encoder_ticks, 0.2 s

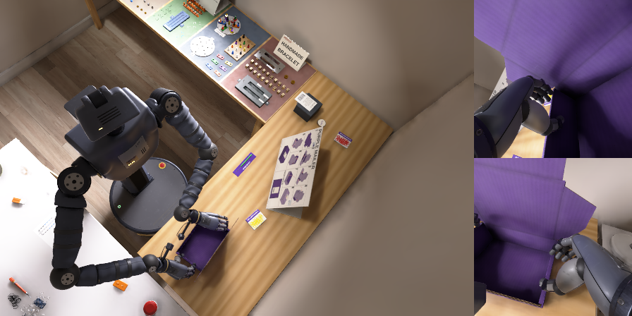R joints 65 52 -104 99 29 -23 95, 526 -155 86, -3 48 -88, 100 3 -2, 52, tips 17 14 125, 22 81 126, 4 81 126, -13 81 121, -28 83 109. L joints 37 10 -78 86 -21 -101 83, 523 66 72, 25 39 -89, -88 -28 -38, 47, tips 17 -22 124, 17 -90 124, 4 -78 125, -12 -81 121, -28 -83 109. Torso joints 763. Base. Camera 630 -170 1683, -16 33 -93, 75 65 10
2791,2639,867,3178,2373,1784,3124,52,17,14,125,22,81,126,4,81,126,-13,81,121,-28,83,109,2472,2163,1160,3024,1811,897,2990,47,17,-22,124,17,-90,124,4,-78,125,-12,-81,121,-28,-83,109,763,0,0,2048

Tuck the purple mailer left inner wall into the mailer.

2802,2627,843,3154,2404,1801,3107,38,5,16,123,9,79,124,13,76,127,-13,82,121,-28,84,109,2471,2164,1175,2996,1854,926,2974,31,16,-21,124,21,-79,125,4,-78,125,-12,-81,121,-28,-83,109,761,0,0,2048
